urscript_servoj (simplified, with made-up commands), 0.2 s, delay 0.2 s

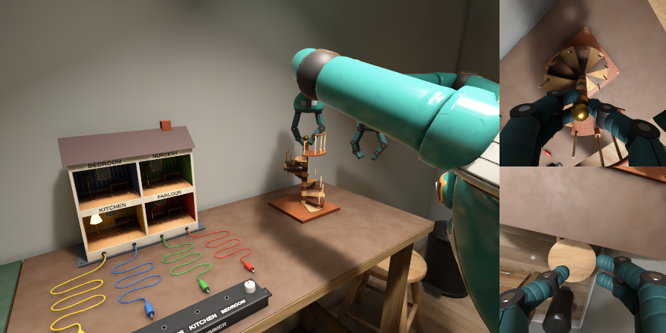R joints 108 92 -72 117 104 -90 48, 447 -300 938, 0 0 -100, 100 4 0, 30, tips 0 -24 145, 12 23 146, -12 23 146. L joints 134 22 -80 52 -73 98 -87, 557 -76 1012, 0 0 -100, -84 -54 -1, 6, tips 0 12 145, 12 -10 146, -12 -11 146. Torso joints 391. Base. Camera 99 666 1183, 66 -69 -29, -73 -69 -2
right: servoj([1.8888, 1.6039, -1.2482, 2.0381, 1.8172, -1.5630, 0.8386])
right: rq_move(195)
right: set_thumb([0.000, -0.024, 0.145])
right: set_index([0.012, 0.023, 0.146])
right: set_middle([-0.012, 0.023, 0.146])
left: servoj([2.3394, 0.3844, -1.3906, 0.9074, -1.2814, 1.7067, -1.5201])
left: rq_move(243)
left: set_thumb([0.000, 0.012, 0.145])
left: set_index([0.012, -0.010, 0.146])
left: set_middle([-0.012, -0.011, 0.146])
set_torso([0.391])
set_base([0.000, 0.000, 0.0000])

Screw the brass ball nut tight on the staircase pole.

right: rq_move(194)
right: set_middle([-0.012, 0.022, 0.147])
left: servoj([2.3083, 0.3884, -1.3243, 0.9172, -1.3357, 1.7331, -2.4129])
left: rq_move(255)
left: set_thumb([0.000, 0.000, 0.140])
left: set_index([0.012, -0.001, 0.143])
left: set_middle([-0.012, -0.002, 0.142])
set_base([0.000, 0.000, 0.0004])
